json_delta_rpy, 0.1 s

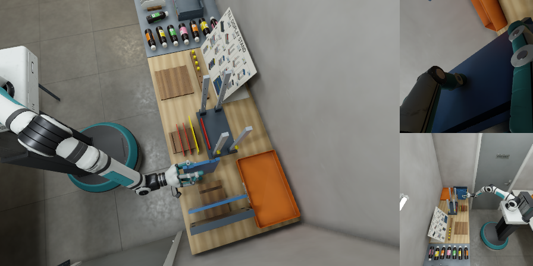R 726 -425 152, 100 0 0, 0 100 -4, 7, tips 0 -12 143, 89 -29 145, 6 10 143, -6 10 144, -89 -29 145. Base. Camera 677 -525 1026, 11 29 -95, 96 -26 3

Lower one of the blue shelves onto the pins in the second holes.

{"arm": {"position": {"x": -0.8, "y": 0.5, "z": 13.1}, "rotation": {"roll": -3.8, "pitch": -0.7, "yaw": 0.4}, "grip": 0.00}}
